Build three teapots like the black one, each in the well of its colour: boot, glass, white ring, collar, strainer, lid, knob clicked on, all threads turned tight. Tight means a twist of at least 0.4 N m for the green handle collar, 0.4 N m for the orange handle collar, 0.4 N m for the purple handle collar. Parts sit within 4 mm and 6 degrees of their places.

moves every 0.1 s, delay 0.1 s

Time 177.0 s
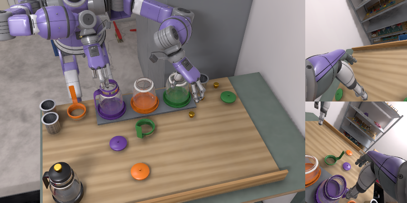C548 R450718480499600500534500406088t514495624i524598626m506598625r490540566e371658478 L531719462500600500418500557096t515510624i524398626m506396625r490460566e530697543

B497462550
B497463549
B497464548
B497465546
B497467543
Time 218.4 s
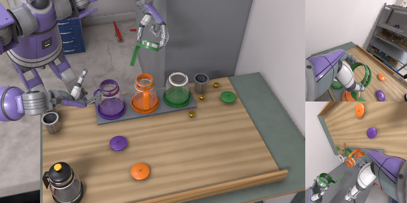C548 R444706456554486583534594494096t515490624i524604625m506604625r490540566e338708441 L498690497475577441404486522068t515492625i524409625m506410625r490458556e488673605

R484502480478486512500 L527516505517479495500e501483473
R485502481477485510500 L526517505518479496500e501485469
R485502481476485509500 L526520504518478498500e500487465
R486503482476486508500 L525524504518478499500
R486502483476486507500 L525528504518479501500
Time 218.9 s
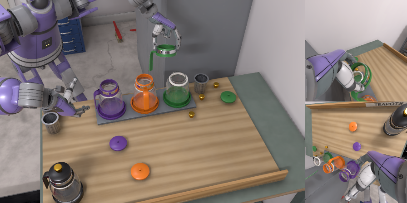C548 R434709446529531591521590463096t515490624i524604625m506604625r490540566e347696439 L514700501500593464403492479068t515492625i524409625m506410625r490458556e488665590

R485502484476486506500 L524533504517479502500
R486503484476486504500e500482500 L522539503516480503500
R486503485476486503500e493486501 L518542502513483503500
R484502485475485501500 L514545502511486503500
R483504485476486500500 L508539501507491502500
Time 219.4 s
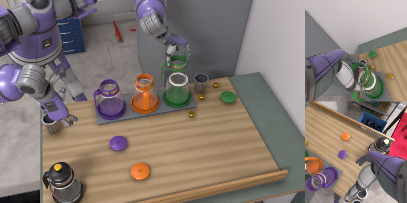C548 R425712436503570571529568432096t515490624i524604625m506604625r490540566e348687439 L525720504502600493417498445068t515492625i524409625m506410625r490458556e488668569

R482505485476486499500 L504532501505494501500
R482504484476486497500 L501519500502497501500
R481504484476486496500 L500508500501499500500t507443480i497534496r500499499
R479506483476486495500
R478507482478486494500
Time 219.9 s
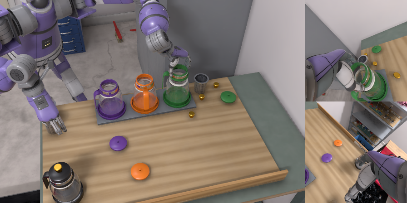C548 R414716426493595532551531420096t515490624i524604625m506604625r490540566e336686440 L527732505500600500422500438068t516492625i524409625m506410625r490457556e488675562

R477507481479487493500
R479506483482489493500
R484505488488492495500
R493503494
R499501498
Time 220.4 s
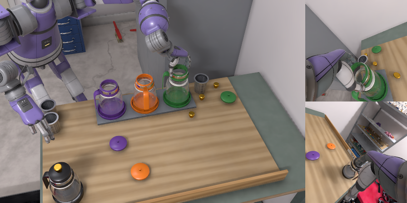C548 R405719416500600500568501427096t515490624i524604625m506604625r490540566e316690445 L527732505501600500422500438068t516492625i524409625m506410625r490457555e488675562

hold
hold
L499504501500500502500
L498509501500500503500
L499511501
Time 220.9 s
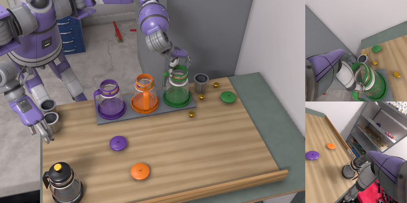C548 R404719416500600500568500427096t515490624i524604625m506604625r490540566e315690445 L527733505499600500422499438068t516492625i524409625m506410625r490457555e488675562

L500510500
Re499500500 L500508500t504444480e500501498
L500507500e500501498
L500504500e500501500
Le500500499
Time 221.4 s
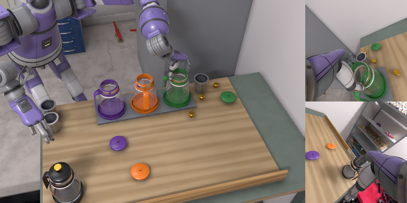C548 R404719416500600500568500427096t515490624i524604625m506604625r490540566e315690445 L526738505498600500422499438067t516492625i524409625m506411625r490457555e489677561

hold
hold
L500497500
L500491500
L500486500
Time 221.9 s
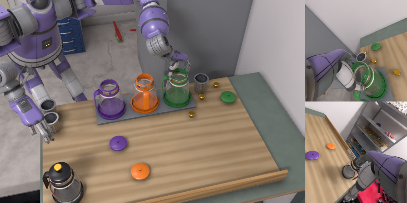C548 R404719416500600500568500427096t515490624i524604625m506604625r490540566e315690445 L526737505498600500422499438067t516492624i525409625m506411625r490457555e489676561

L500485500
L500490500
L500496500
hold
hold
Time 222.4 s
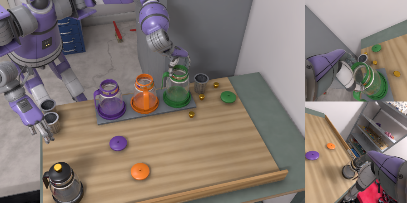C548 R404719416500600500568500427096t515490624i524604625m506604625r490540566e315690445 L527732505498600500422498438067t515492624i525409625m506411625r490457555e488674562

L498503501499500498500
L497508502499500497500
L498510502
L499508501
L500507500
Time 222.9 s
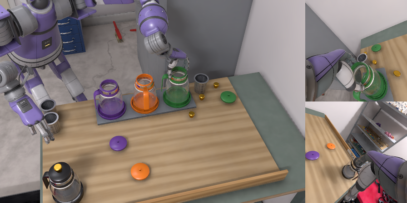C548 R404719416500600500568500427096t515490624i524604625m506604625r490540566e315690445 L526736506500600499422500438067t515492624i525409625m506411625r490457555e489676563

L500507500
L500504500
L500502500
hold
hold
L501504500500518500500e503496517
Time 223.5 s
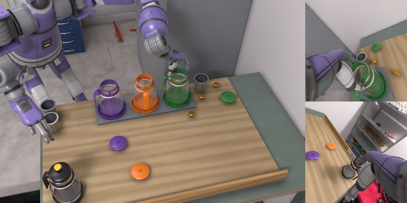C548 R404719416500600500568500427096t515490624i524604625m506604625r490540566e315690445 L526738506501600499422500438067t515492624i525409625m506411625r490457555e489677563

L501505501500537500500e507497534
L501507503500544500500e507499542
L501509503500544500500e505502543
Re499497501 L501509502501543500500e503507538
L502509502501545501500t504444480i496535495m501528494e502509538
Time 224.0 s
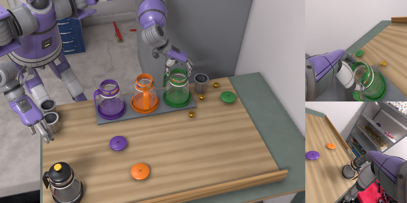C548 R404719416500600500568500427096t515490624i524604625m506604625r490540566e315691445 L527738506500600498400500500067t516492624i524409625m506411625r490457555e491675579

L502509501501544501500e500509534
L501509501501544500500e499510528
L501509501501543500500e499511522
L501509501501541500500e499508514
L502509501500540500500
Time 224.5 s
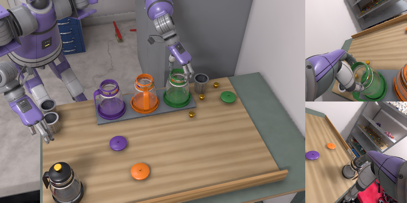C548 R404719416500600500568500427096t515490624i524604625m506604625r490540566e315690445 L528738506499600499431500573067t514492624i524409625m506411625r490457555e491679595

L502509500500539501500
L502508500501539501500
L501508499501542500500
L501509499500543500500
L501508499500544500500
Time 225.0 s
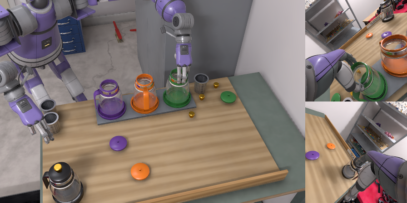C548 R404719416500600500568500427096t515490624i524604625m506604625r490540566e315689445 L529738505500600500500500600067t514492624i524409625m506411625r490457555e492685592

L500508499501543500500
L500508499501539500500
L500508499501534500500
L500508499501522500500
L500508500501508500500
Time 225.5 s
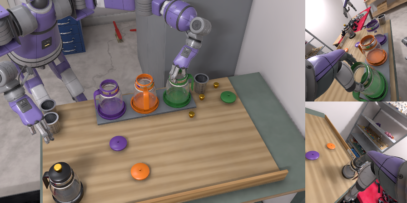C548 R404719416500600500568500427096t515490624i524604625m506604625r490540566e315689445 L529738504500600500563500577067t514492624i524410625m506411625r490457555e492690568

hold
hold
L500503500501499501500t505453487i497528497m500522496
L500500501501498501500t501481498i498511500m501509499
L500500501t500501500i500499500m500500501
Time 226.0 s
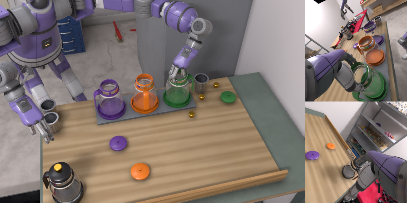C548 R404719416500600500568500427096t515490624i524604625m506604625r490540566e315689445 L529738504500600501565500576067t514492624i524409625m506411625r490457555e491690564

L500499501i500499500m500499500
L499496502499500499500t500501500i500498500m500498500
L498494502499497499500t501501500i500498500m500498500
L498495502499483500500t501503499i500495500m500496500r500501501
L499498501500467500500t501510499i500491500m500490500r500501505e505495551
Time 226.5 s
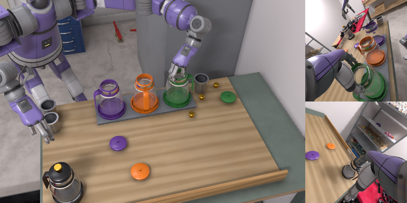C548 R404719416500600500568500427096t515490624i524604625m506604625r490540566e315689445 L528736505500600500561500580074t514496624i524406625m506408625r490457555e492689569

L499500502500458500500t501512500i499490500m500487500r500501506
L499500501499455500500t501507501m500492500r500501505
L499500500499455500500t500501501i500499500m500499500r500501505e496487537
L499500500499458500500i500502501m500503500r500501504
L499500499499459500500t500498500i500504501m500504500r500501503
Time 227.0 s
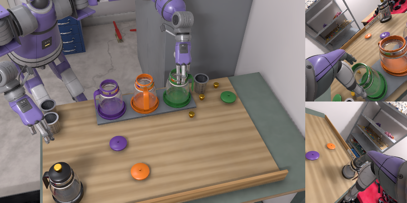C548 R404719416500600500568500427096t515490624i524604625m506604625r490540566e315689445 L528736505501600501486499599095t515507624i524396625m506397626r490459564e492685593

L499501499499460501500i500504501m500504500
L499500500499459501500i500504500r500500501
L499500500500456500500
L500500499500453500500
L501500498500450500500
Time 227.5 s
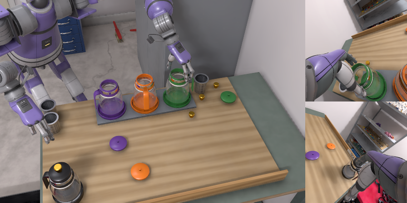C548 R404719416500600500568500427096t515490624i524604625m506604625r490540566e315689445 L527736505500600500420500560088t515505624i524402626m506401625r490460566e492680595

L501500499500451500500
L500500499501450500500
L500500499501450500500
L499503499501463500500e495500463
L499506500501483500500
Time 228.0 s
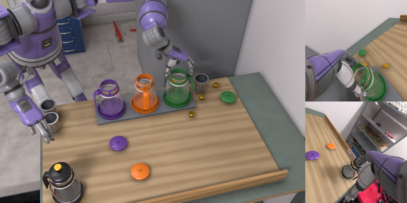C548 R404719416500600500568500427096t515490624i524604625m506604625r490540566e315689445 L527736505500600499403500474088t515505624i524402625m506401625r490460566e492679575

L500507501
hold
L499501500500500500500
hold
Lt500499500
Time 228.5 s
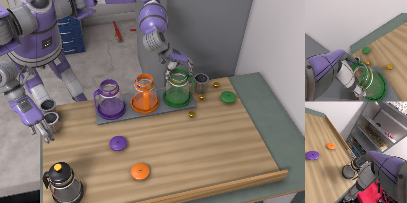C548 R404719416500600500568500427096t515490624i524604625m506604625r490540566e315689445 L527738505501600500406500466088t515505624i524402625m506401625r490460566e491679570

Lt500494500i500505500m500505500
hold
Lt500494500i500505500m500505500
Lt500494500i500505500m500505500
L500500500t500494500i500505500m500505500
Lt500499500i500505500m500505500
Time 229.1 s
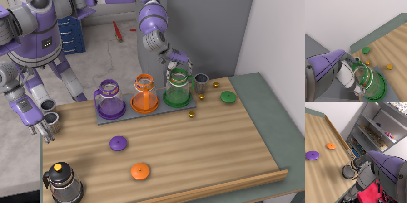C548 R404719416500600500568500427096t515490624i524604625m506604625r490540566e315689445 L527738505500600500406500466076t515498624i524406625m506407625r490460566e491679571

Li500506500m501500500
hold
Lt500499500i500506500
Lt500497501i500502501m500501500
Lt501474499i499513500m499512499r500500498
Lt503453491i498523498m499522496r500500497
Lt505441482i498532495m499528493r500500497
Lt505443483r500500497
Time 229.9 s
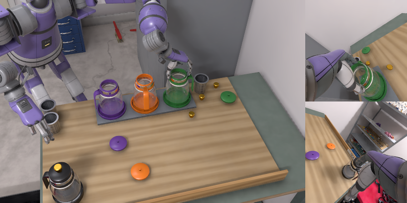C548 R404719416500600500568500427096t515490624i524604625m506604625r490540566e315689445 L527738505501600500406501466070t515496625i524410625m506411626r490459565e491679571

L501502500500511501500t505444482i497533495m500530492r500500497
L501505500500528501500r500500497
Re499500500 L501507502500539501500r500500497e503502536
L500510502501543501500e502504538
L500510502501544501500r500499497e501508535
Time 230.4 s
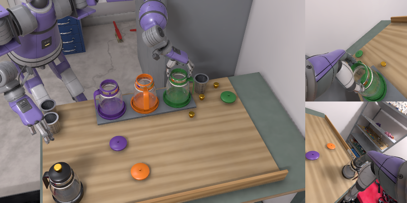C548 R404719416500600500568500427096t515490624i524604625m506604625r490540566e315689445 L527738505501600499400501500068t515494625i524411625m506411625r490459559e492679580

L501510501501543502500e499508532
L501511502501543502500e500509526
L500512502502544502500r500499499e499509519
L500513502502542501500e500509510
L501514502502541501500t505443482m500529493r499499499
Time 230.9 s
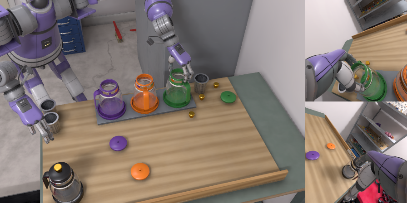C548 R404719416500600500568500427096t515490624i524604625m506604625r490540566e315689445 L527738505501600498426502567068t515494624i524411625m506411625r490458556e492682596

L501515502502540501500
L501516501503540501500
L501516501503542501500
L501516501503542500500
L501516501503544500500
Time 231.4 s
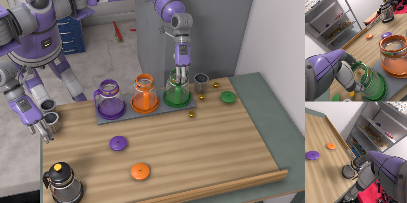C548 R404719416500600500568500427096t515490624i524604625m506604625r490540566e315689445 L528738505500600498492502600068t515494624i524411625m505411625r489457555e493688592

L501516501503544500500e499508447
L501516501503541499500
L501516502503532498500
L501516502503522499500
L501516502503515499500
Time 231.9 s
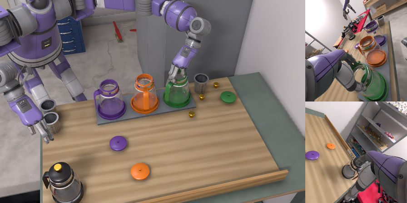C548 R404719416500600500568500427096t515490624i524604625m506604625r490540566e315689445 L528738504499600498566502575068t519494625i522410625m504412625r489457555e492691567

L501516502502511499500t501443482
hold
L501515503
L501515503503503499500
hold
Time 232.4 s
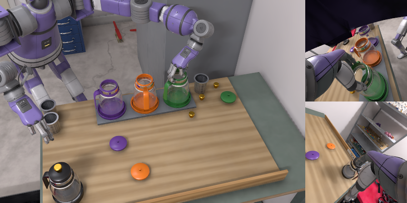C548 R404719416500600500568500427096t515490624i524604625m506604625r490540566e315689445 L528738504499600498575502566068t521494625i521410625m504412625r489457555e488691555

hold
hold
L501508503502500499500t499463494i500520499m501517497
L501501502502499499500t500494500i500503500m500503500
L502500502501499499500t500501500i500499500m500499500
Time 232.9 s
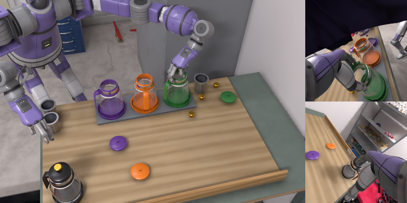C548 R404719416500600500568500427096t515490624i524604625m506604625r490540566e315689445 L528738504499600499576502566068t521494625i522410625m504412625r489457555e488691555

Lt500501500i499499500m500499500
L500496501t500501500i499498500m500499500
L500494500500499499500t500501500i500498500m500498500
L501495500500491499500t499506499i501493500m501493500r500501503
L501498501500481500500t497510499i501493501m502488500r500501505
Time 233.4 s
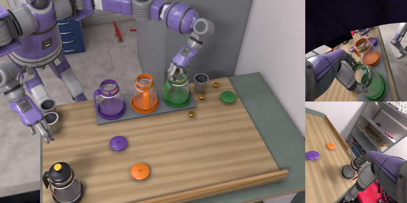C548 R404719416500600500568500427096t515490624i524604625m506604625r490540566e315689445 L528737505500600500574500567074t521498624i521407625m503409626r489457555e489690559

L500499501500477500500t496508500i501491500m502489500r501501505e508497546
L499500501500472500500t496503500i501496500m501496499r501501506
L499501500499466500500i501500500m501501499r500501505
L499501501499463500500i501503500m501503500r500501504e500493545
L499500501499462500500t499499500i501504500m501503500
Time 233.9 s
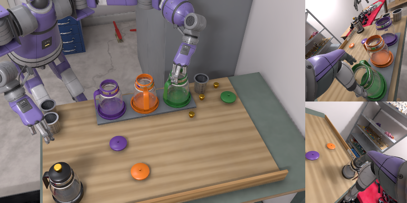C548 R404719416500600500568500427096t515490624i524604625m506604625r490540566e315689445 L528737505500600501535499593093t516506624i523397625m506399625r490459564e493689582

L499503500499474501500
L500506499499489501500m500501500
L500507500
hold
hold
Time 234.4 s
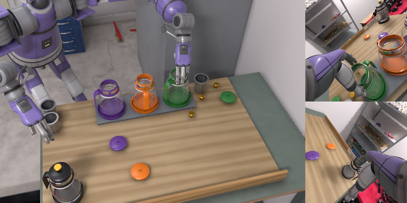C548 R404719416500600500568500427096t515490624i524604625m506604625r490540566e315689445 L528738505500600500497500600089t515505624i524401625m507401625r490460566e493687593

hold
Lt500497500i500501500m500501500
Lt500493500i500505500m500505500
Lt500493500i500505500m500505500
Lt500493500i500505500m500505500
Lt500493500i500505500m500505500
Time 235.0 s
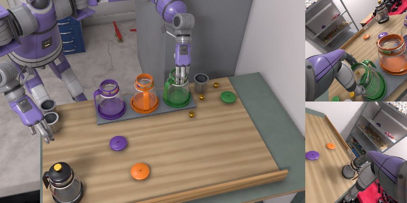C548 R404719416500600500568500427096t515490624i524604625m506604625r490540566e315689445 L528738505500600500498500600078t515499624i524406625m506405625r490460566e493687593

Lt500498500i500505500m500505500
Li499500500m500505500
Lt500484500i499507501m500506500
Lt502461495i499518500m500515498r500500498
Lt504443484i498529497m499526494r500500497
Lt505442482i498531497m499528494r500500497
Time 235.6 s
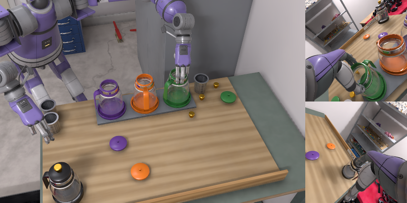C548 R404719416500600500568500427096t515490624i524604625m506604625r490540566e315689445 L528738505500600500498500600071t515496624i523409626m506410625r490460565e493687593

L501502499500513500500t505442481i498532496m499529493r500500497
L502505499501531499500r500500497
L501507499501541500500r500500497
L501510499500544500500r500499497
L501512499500537500500
